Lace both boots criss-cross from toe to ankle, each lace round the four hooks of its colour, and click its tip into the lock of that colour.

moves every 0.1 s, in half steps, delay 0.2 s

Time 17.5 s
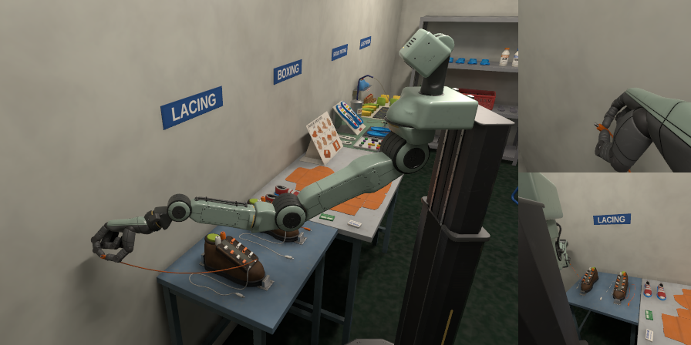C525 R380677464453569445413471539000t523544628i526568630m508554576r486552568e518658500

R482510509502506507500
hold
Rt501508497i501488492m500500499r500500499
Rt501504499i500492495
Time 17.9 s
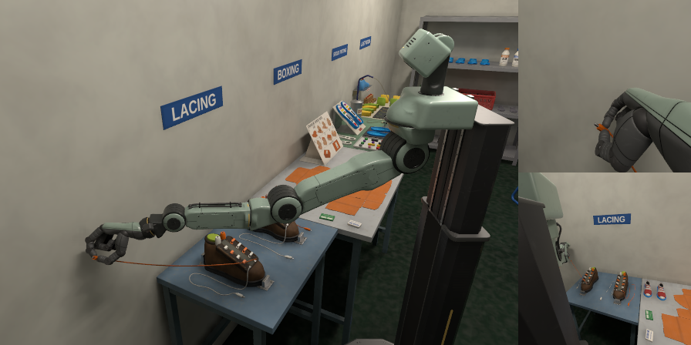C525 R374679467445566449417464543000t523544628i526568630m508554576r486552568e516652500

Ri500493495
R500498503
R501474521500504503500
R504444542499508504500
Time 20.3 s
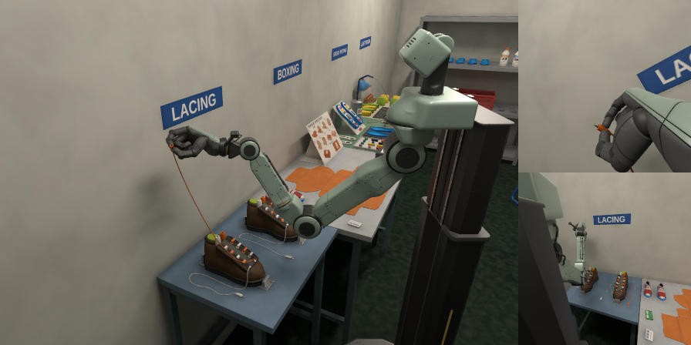C525 R429612526421517441441455567000t522544628i526568630m508554575r486552567e543690530

R588476559489502522500
R591482556491502521500
R592484555489504520500
R592488555489504520500
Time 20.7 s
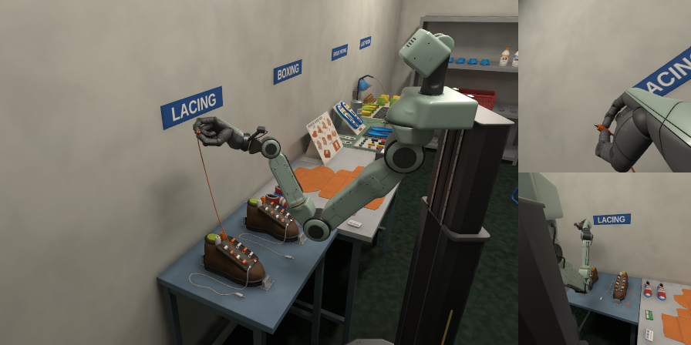C525 R449606539418500442449451571000t522544628i526568630m508554575r486552567e555698536

R593492553489504520500
R593498553489506520500
R593502553488506518500
R594508556486508517500
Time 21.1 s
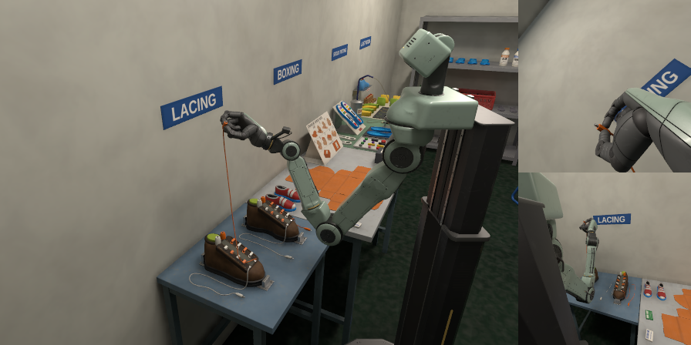C525 R470603550417484446459450577000t522544628i526568630m508554575r486552567e569705537

R592512558486508514500
R590520558484510513500
R586528560483510512500t503512495i502485490
R577538563482512509500
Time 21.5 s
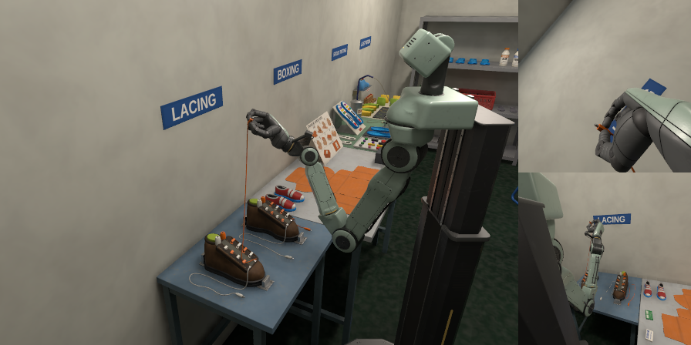C525 R491604562417470454470454584000t522544628i526568630m508554575r486552567e586711534

R572546567481514505500
R564554570480516502500
R557560572481516498500
R547566575481516495500
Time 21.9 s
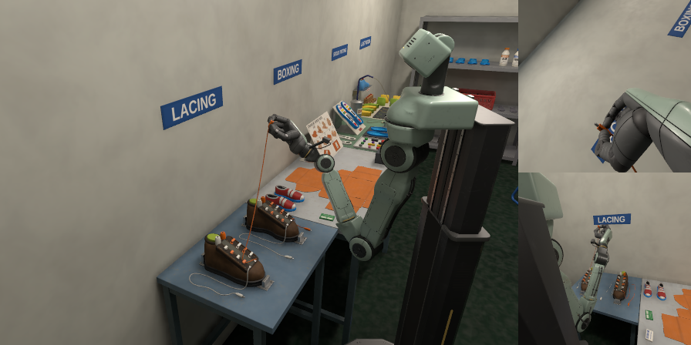C525 R509612576414461467481464591000t524544628i525567630m508554575r486552567e600715525

R539570576482518490500
R528574577482518488500
R519576578482514488500
R508578579483512486500
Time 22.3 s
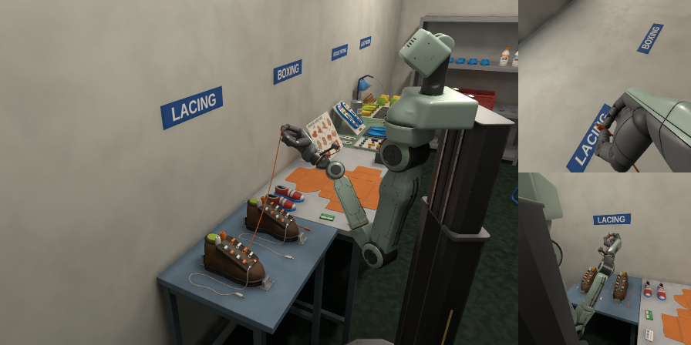C525 R519627593409462483491478597000t524544628i525567630m508554575r486552567e607716519

R496576577484510485500
R480574574484506485500
R466572573484504485500
R455570571486500483500
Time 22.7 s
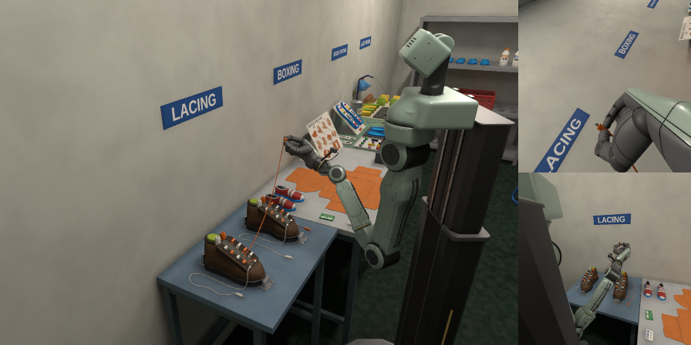C525 R520644610405470494497491600000t524544628i525567630m508554575r486552567e606716521

R447566568486498483500
R440562564486498483500
R434558562486498483500
R431556562487498484500
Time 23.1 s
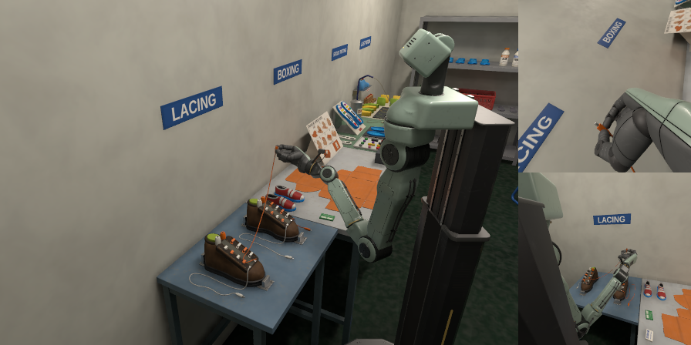C525 R509659626402481496495502600000t524544628i525567630m508554575r486552567e600714532

R429554561487498484500
R423552559487498481500
R419548558488496480500
R414534551491496480500
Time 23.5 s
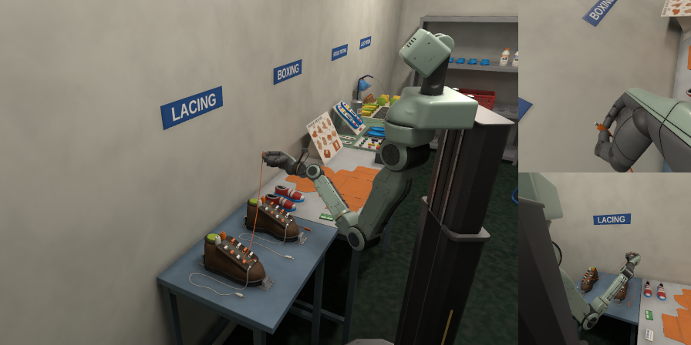C525 R494672640401491495493513599000t524544628i525567630m508554575r486552567e591710545

R409518542495496481500
R436506525497498485500
R474500507
Rt501511496i503486490
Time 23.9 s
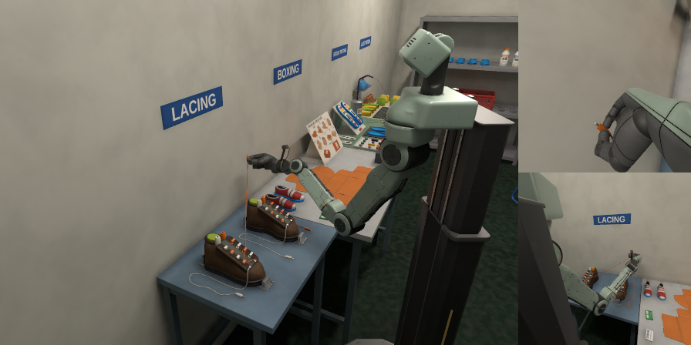C525 R476679650401504491492520598000t524544629i525567630m508554575r486552567e581702557

Rt500506498i502490493
R500500500500500500500t499504499i501493496
hold
hold
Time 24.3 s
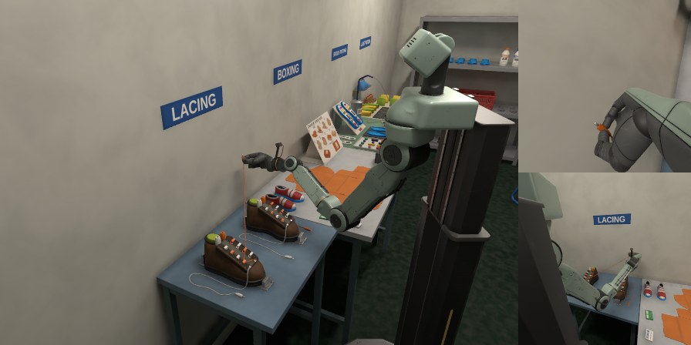C525 R475679650401506491492520598000t524543629i525567630m508554575r486552567e580702557

R480462481507496501500t500506498
R463424460514490499500
R466410444517490501500t501508497i502492495
R481414438517492504500t501507497i502493495
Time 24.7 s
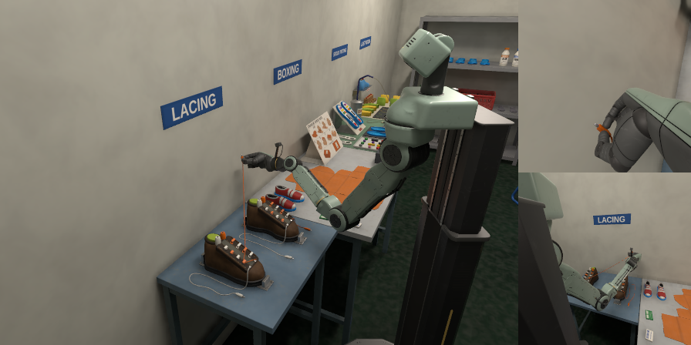C525 R471674648401506489490517598000t523543630i525567630m508554575r486552567e577700558

R488416433517492504500t501508496i502491494
R490416430517490504500t501507497i501492495
R485420426519490505500t500508497i501491495
R482426424519492505500t501509496i502490494
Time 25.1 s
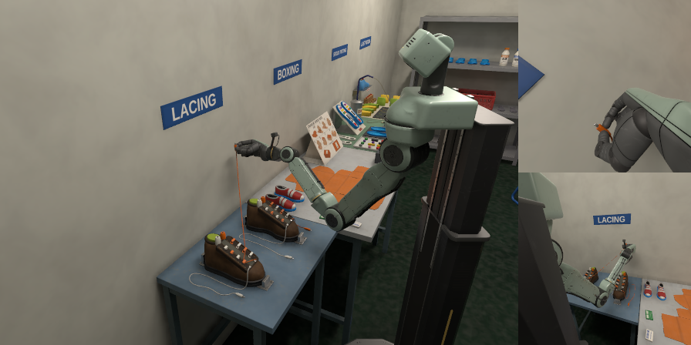C525 R467655633402507484484504599000t523543629i525567630m508554575r486552567e574700556

R479430418517490504500t501511495i502489493
R477436414516490503500t501509496i502490494
R478442410516492503500t501511495i502489492
R478448407516490503500t501512495i503487492
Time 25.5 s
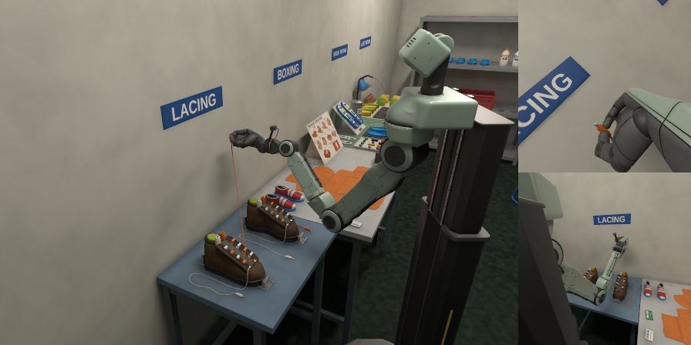C525 R463639616403507478477489597000t523543629i525567630m508554575r486552567e570700553

R479452405517490501500t501513494i503486491
R483456404516490503500
R489462400513490503500t501511495i500487491
R491464397514490501500t502512494i501486490
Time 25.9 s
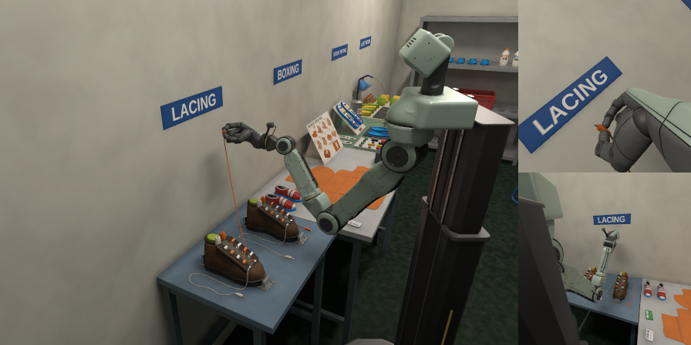C525 R458627595404509473472477593000t523544629i527568630m508554575r486552567e565699548

R492468396514490501500t502511495i502487491
R495472395513490503500t502509496i503488492
R500476396510488503500t501507497i501489493
R501478395510488503500t501504499i496493496
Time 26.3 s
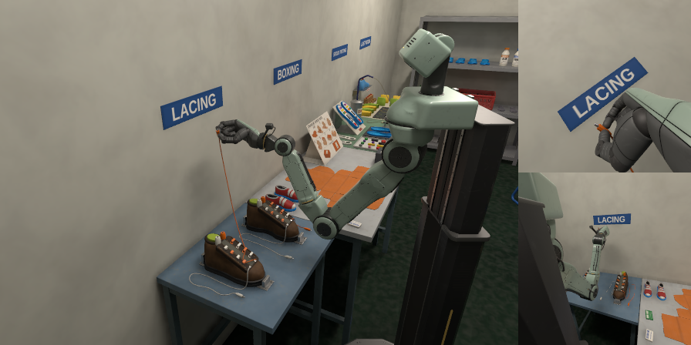C525 R456620571406511468466467588000t523544628i529567630m508554575r486552567e561700540

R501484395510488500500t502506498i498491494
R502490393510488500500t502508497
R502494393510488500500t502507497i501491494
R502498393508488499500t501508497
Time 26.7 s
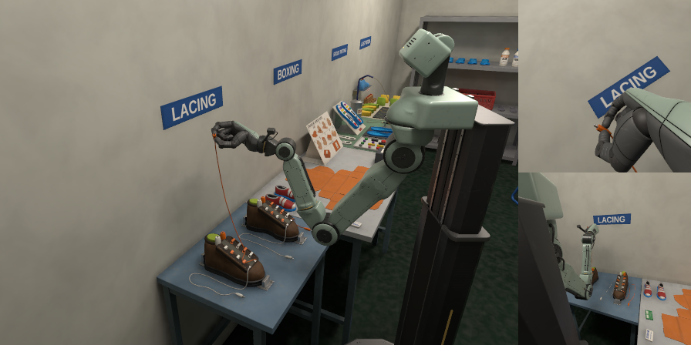C525 R455616548409513461459460582000t523543629i525567630m508554575r486552567e558701531

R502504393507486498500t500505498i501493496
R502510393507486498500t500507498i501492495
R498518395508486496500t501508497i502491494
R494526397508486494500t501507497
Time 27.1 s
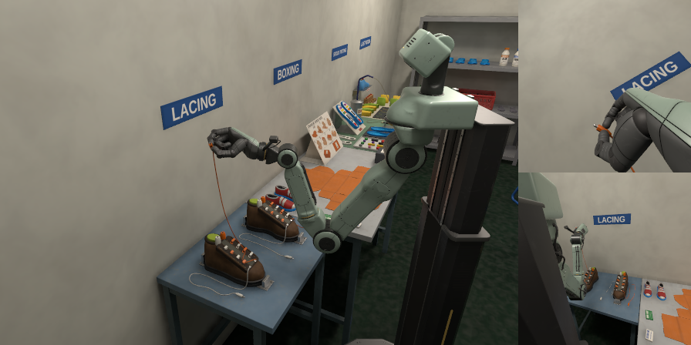C525 R456616523413516454452455575000t523543629i525568630m508554575r486552567e558702521

R489534400506488492500t500505498i501493495
R483542404506488489500
R478550410507488488500
R472558418507490488500t500506498
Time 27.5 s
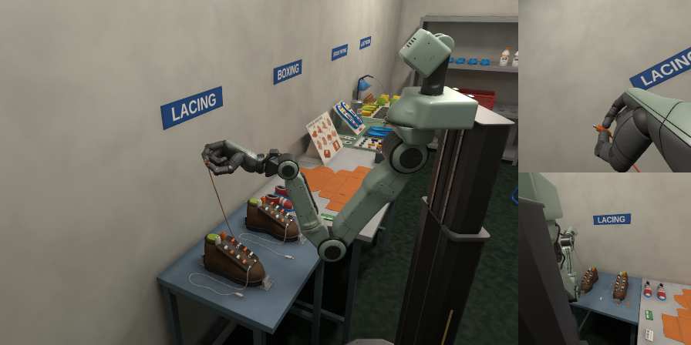C525 R454623500418523447443454568000t524543629i525568630m508554575r486552567e559703512

R467564424509492486500t500505498
R463568428507494485500
R457572436508494484500t500507498i502492495
R450576444510496485500t500508497i502490494
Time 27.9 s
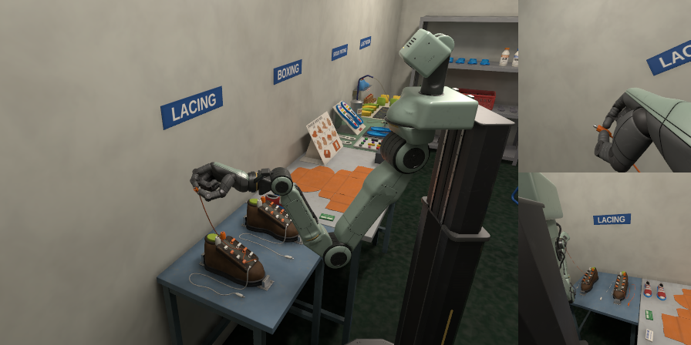C525 R447637482425535444434456561000t524543629i525568630m508554575r486552567e561703505

R443578456510500485500t500510496i502489493
R436576468510500485500t501511495i503488492
R427574482510502485500t501513494i503487491
R421570495509506486500i503486491
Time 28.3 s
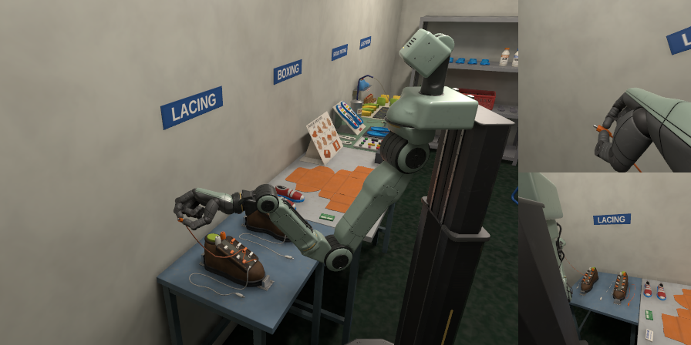C525 R436655470431547445428461557000t523544629i525568630m508554575r486552567e558701501

R417566510509508486500i500485490
R414562520509508486500
R410556527507506488500
R411552533506506489500
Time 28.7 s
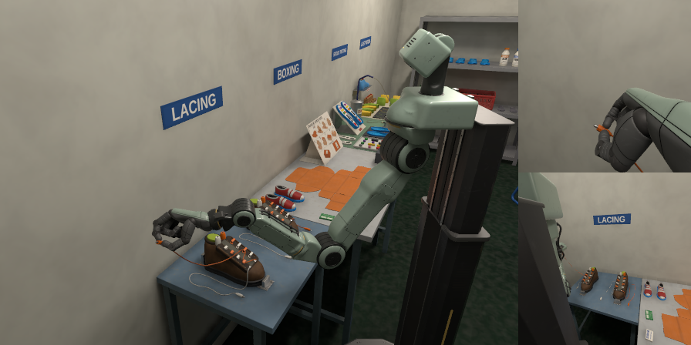C525 R418671470435558451426465557000t523544629i524568630m508554575r486552567e549695500

R413546540506508489500
R416540543505508491500
R417526554502508494500
R420512563501508496500
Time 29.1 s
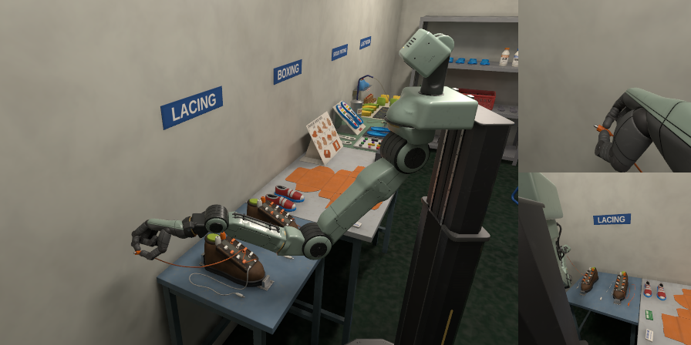C525 R399683477439566457425469558000t523544629i524568630m508554575r486552567e536684502

R447500549501506498500
R481496523
Rt501511495i503486491
Rt500507497i502490493
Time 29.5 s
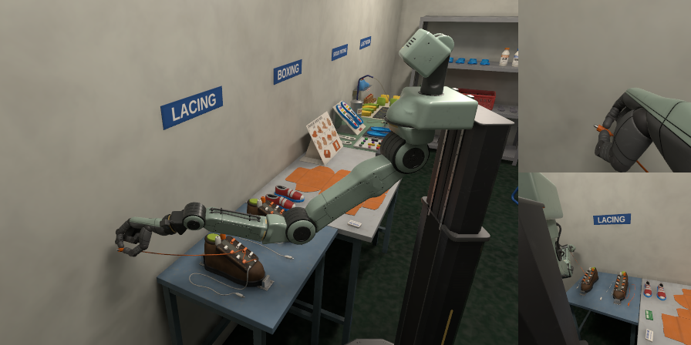C525 R385686487440569459426471561000t523544629i524568630m508554575r486552567e528675505

Rt500504498i501493495
hold
R497500503
R497500503
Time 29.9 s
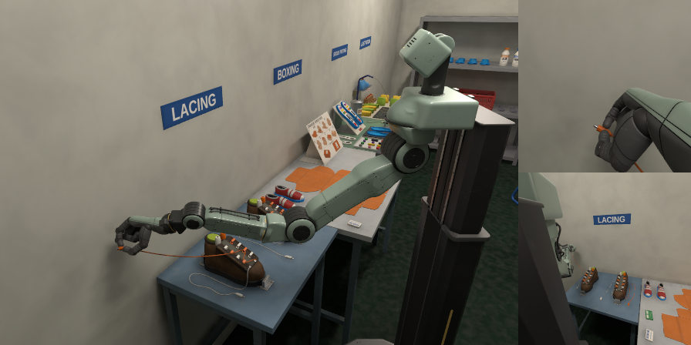C525 R386686487439568460427471561000t523543629i525568630m508554575r486552567e528675505

hold
hold
hold
hold
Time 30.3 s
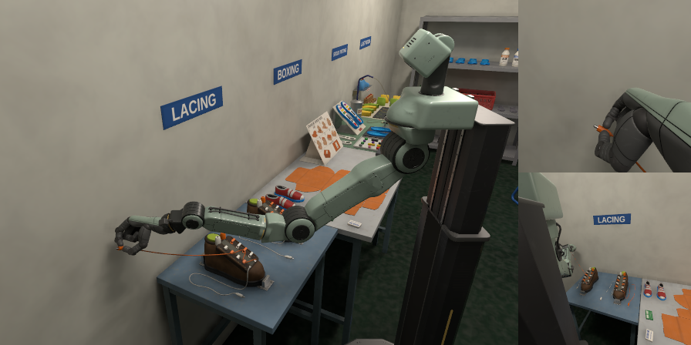C525 R385686488439568460427470561000t523543629i525568630m508554575r486552567e528675505

R507462526498504506500
R518426551497506513500
R534412556496506517500t501507498i502492495
R546414551495506519500t501508497i502490494
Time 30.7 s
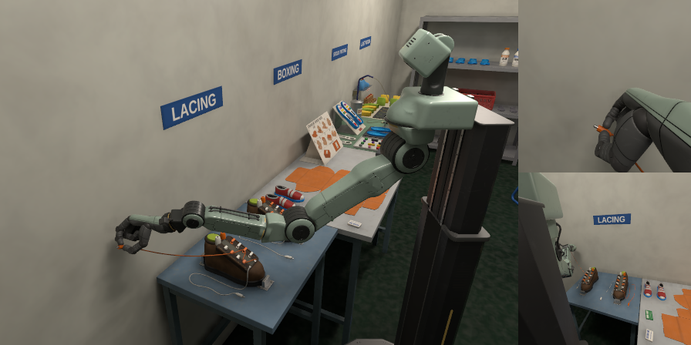C525 R386680492436566461429469563000t523543629i525568630m508554575r486552567e529677507

R551416545493506518500t501510496i503489493
R554420547493504518500t501511495i503488492
R557426554495504519500t501512495i502486491
R559432561493506518500t501513494i500485490
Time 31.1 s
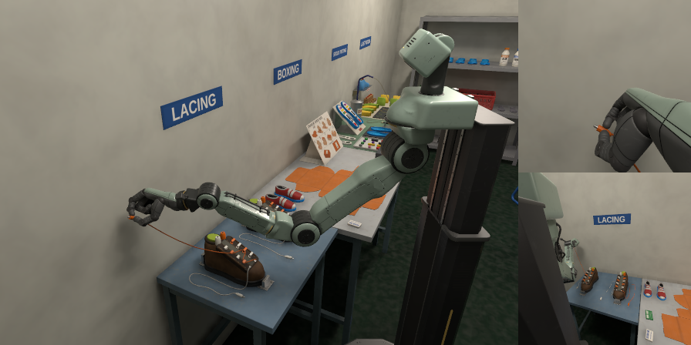C525 R396661503426555461437462567000t523544629i526568630m508554575r486552567e536685511

R562436566492506519500
R564442568492504519500t504513493i496488491
R568450566493504518500
R572456567493504518500
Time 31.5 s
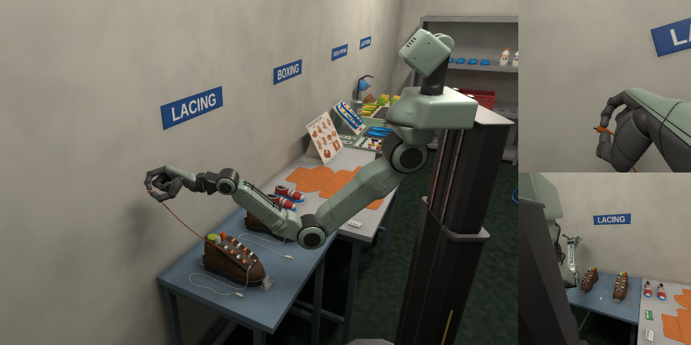C525 R409645516417542462446457572000t521544629i528567630m508554575r486552567e543692517

R578460566492506516500
R583464563492506516500
R586468560493504518500
R588472559495504516500
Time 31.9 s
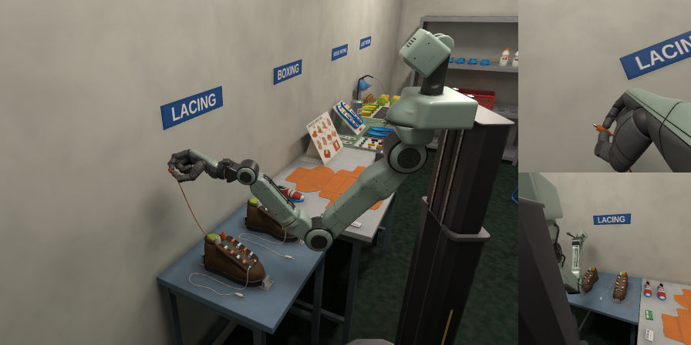C525 R426635531411529464454454576000t524544629i525567630m508554575r486552567e553698523

R590476558493506515500
R591482556491506514500
R592488558493506512500
R591492559491506511500
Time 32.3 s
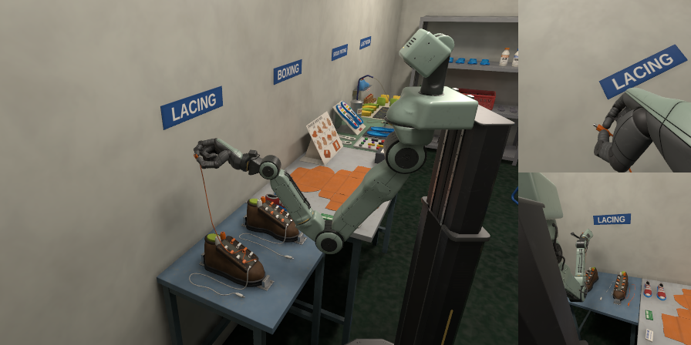C525 R446629544407516467463453580000t524544629i525567630m508554575r486552567e565705527

R590498561491508511500
R590506561491510508500
R587516564489510507500
R583526566489512504500t500513494
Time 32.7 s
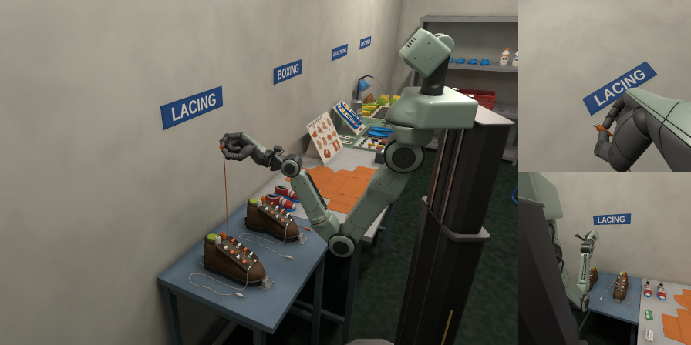C525 R466627557404507472472455585000t524544629i525567630m508554575r486552567e579710528

R579536567487512500500
R572542570486514499500
R564550570484516497500
R557560570484516492500
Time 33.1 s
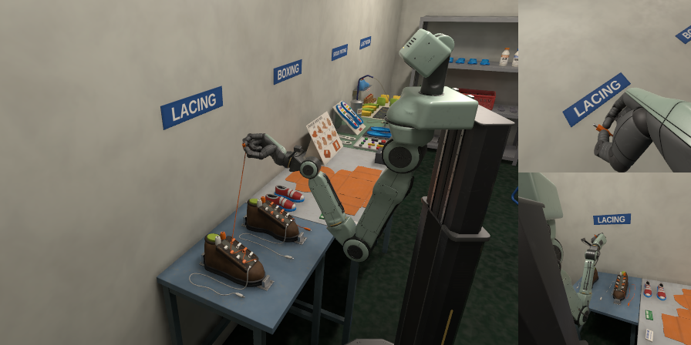C525 R485633571402503480480463591000t524544629i525567630m508554575r486552567e593714526

R547568572483514489500
R536574573482514488500
R523578573481514485500
R513580573480514484500
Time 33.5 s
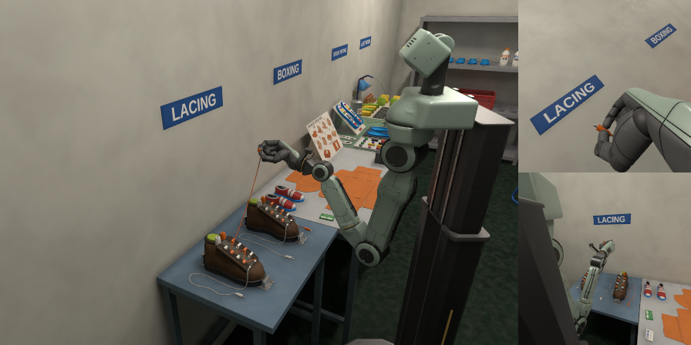C525 R497646587401507490488475596000t524544629i525567630m508554575r486552567e602716522

R497578573480510484500
R480576572480508484500
R463572571481506482500
R448568566481504482500
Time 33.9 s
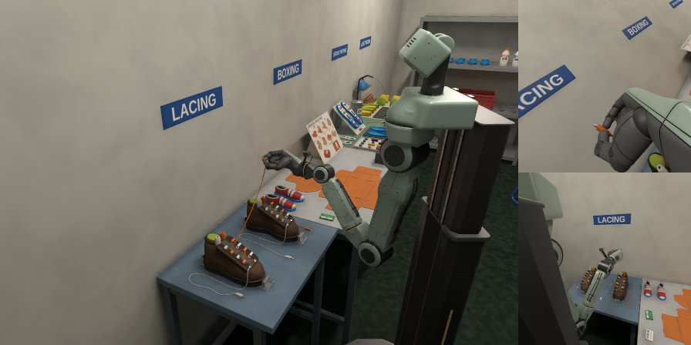C525 R499664603402517496494491599000t524544629i525567630m508554575r486552567e600715525

R437560562483502483500
R425554557484500485500
R416546553487500484500
R408536549490498481500
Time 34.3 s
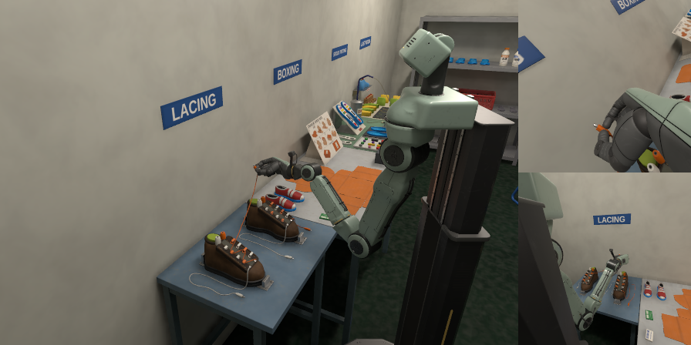C525 R487679618404528494496506600000t524544629i525567630m508554575r486552567e590712537

R402520538496496479500
R403506524501496480500
R439498512501498486500
R480496502
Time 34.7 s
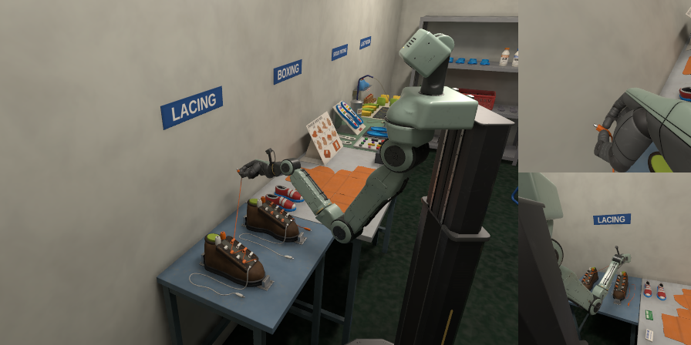C525 R467687628409540489494512599000t524544629i525567630m508554575r486552567e574703550

Rt499512494i503486490
hold
Rt499509496i502489492
Ri502488492
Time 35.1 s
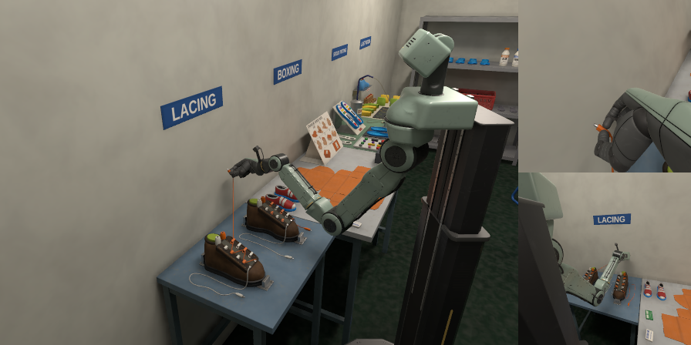C525 R462686628411544489494513599000t524543629i525567630m508554575r486552567e572701551

R489480488507498498500t501517491i503482487m500500501r500499501
R474444466516494493500t502519490i504481486
R469420446523490491500t502521489i502480484
R476416434528490492500t503523487i504477482
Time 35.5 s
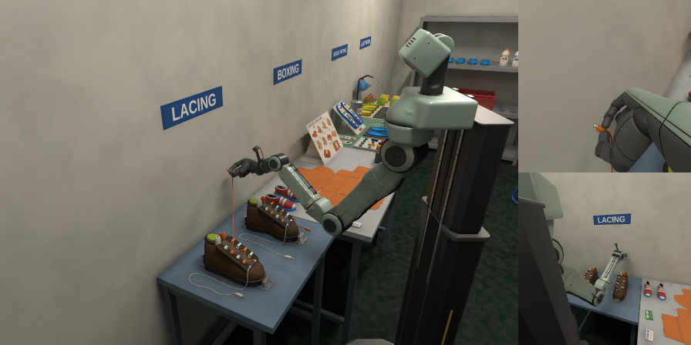C525 R460684626412546490493509599000t522543629i527567630m508554576r486552567e569700551

R484418428529490493500t504526484i506475479r500501500
R486422422531490494500t503523487i505477482m500500499r500501499
R485428418532490493500t504526484i506475479
R483438414533488491500t504527483i506474478
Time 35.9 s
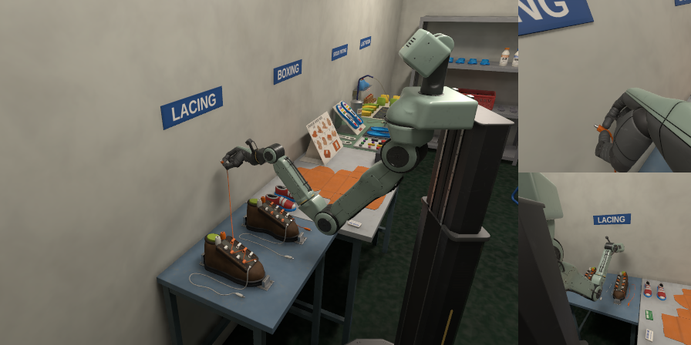C525 R455665612416553494486488598000t522544629i525567630m508554576r486552568e562698547

R484444409533488491500
R486448406533490491500
R492454403532490490500
R495460398532488490500t503524486i506476480
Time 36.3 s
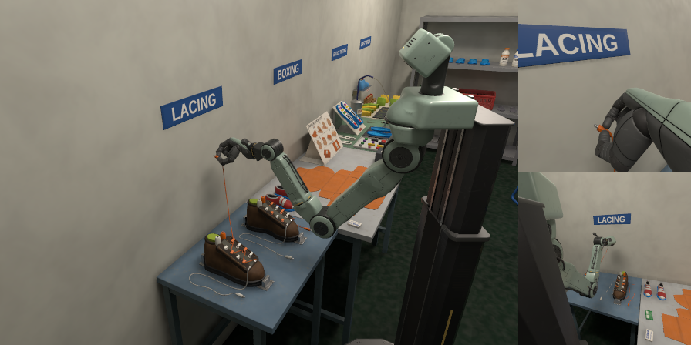C525 R452652593420560503477465591000t523544629i525567630m508554575r486552567e556697539

R500466396530488491500t502521488i505478482
R501474395529488493500t502519491i505480485
R494482394529488490500t502521488i505478482
R481490397530486488500t503524486i506476480
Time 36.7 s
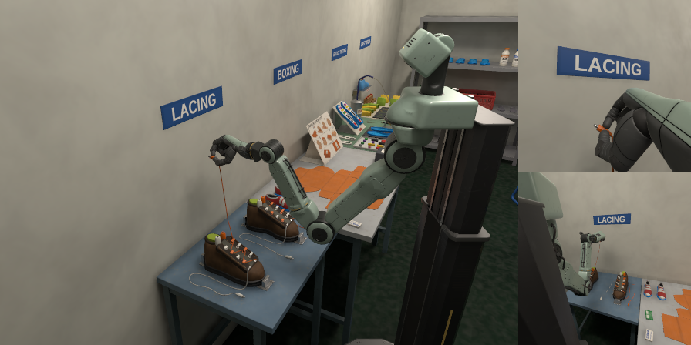C525 R451644571424564512467446578000t523544629i525567630m508554575r486552567e553698529

R461502409530486486500
R437516428530488483500t502520490i505479484m500501499r500501499
R421528448528490482500t501516493i504482487m500501498
R413538468528492479500t500513494i503485489m500501499
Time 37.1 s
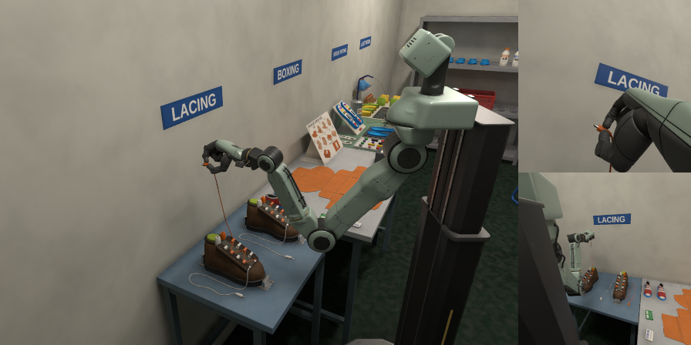C525 R445643549429568520454434560000t523544629i525567630m508554575r486552567e549696518

R413546480528492479500t501516493i504483487
R419552488528494479500t502519490i504480484m500499501r500499500
R434564492529494477500t503522488i504478482r500499501
R453580495527494476500t503524486i505476480m500499501
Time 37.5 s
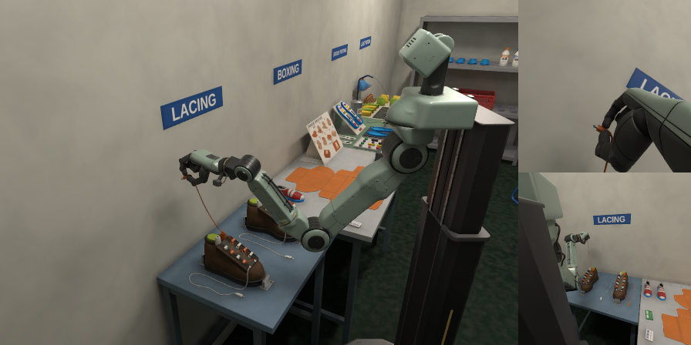C525 R426652543440574532439433542000t523544629i526567631m508555574r486553566e542691515

R470592496526496475500t504527484i506474478m500500501
R481598495526496475500
R490596500525496476500
R499590507525496476500
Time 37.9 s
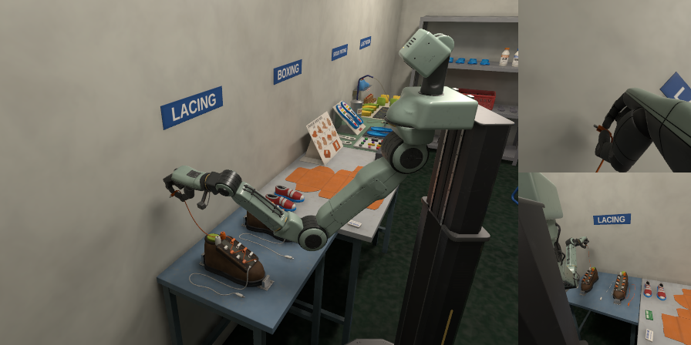C525 R417670542454576546425439526000t523544629i525567630m508554575r486552567e542690513

R513574526527500476500
R526554550529506477500
R540536569529508480500
R549526576530510483500
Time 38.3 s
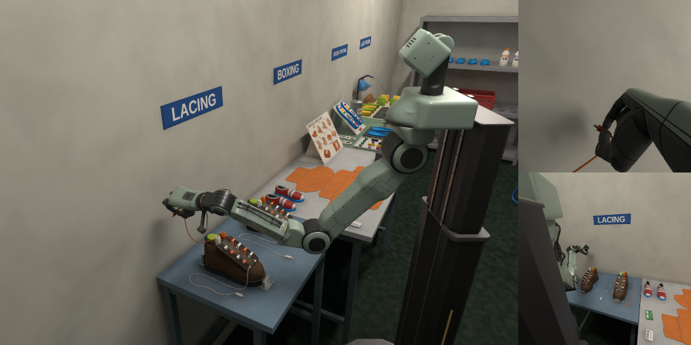C525 R419688547468572561414450514000t523544629i525567631m508554575r486552567e545693513

R555516578530514483500
R560510575530514483500
R564506560531514481500
R570508541529514480500
